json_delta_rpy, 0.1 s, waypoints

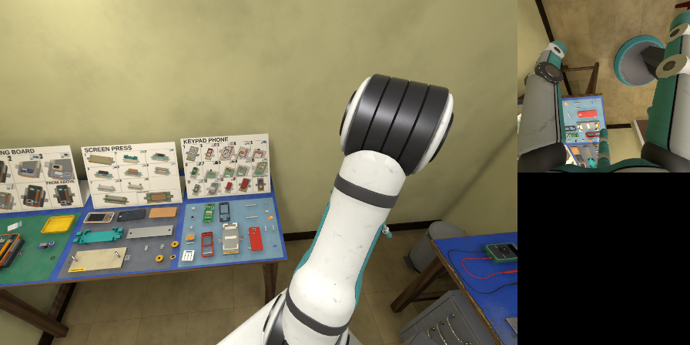R 232 -414 276, 0 0 -100, 0 100 0, 158, tips 0 -90 147, 113 -37 129, 53 73 147, -53 73 147, -113 -37 129. Base. Camera 6 136 972, 58 -43 -69, -60 -80 0

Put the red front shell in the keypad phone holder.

{"arm": {"position": {"x": -0.6, "y": -0.3, "z": 0.0}, "rotation": {"roll": -0.1, "pitch": 0.1, "yaw": 0.0}, "thumb": {"thumb_x": 0.0, "thumb_y": 0.3, "thumb_z": 0.1}, "index": {"index_x": 0.4, "index_y": -0.2, "index_z": -0.1}, "little": {"little_x": -0.4, "little_y": -0.2, "little_z": -0.1}}, "base": {"forward": 18.0, "left": 25.7, "turn_left": -3.0}}
